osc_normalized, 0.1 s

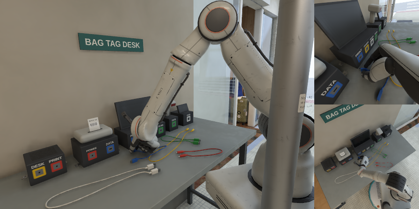R 518 395 870, 48 45 -75, 64 -76 -4, 2, tips 21 50 176, 22 85 178, 9 62 105, -14 57 94, -30 55 85. Base. Camera -303 465 1268, 95 -23 -20, -25 -97 -5

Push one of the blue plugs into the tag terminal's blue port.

[-0.003, 0.006, 0.000, 0.000, 0.000, 0.000, 1.00, 0.001, 0.007, 0.000, 0.000, -0.006, 0.001, 0.000, 0.000, 0.000, 0.000, 0.000, 0.000, 0.000, 0.000, 0.000, 0.000, 0.000, 0.000]
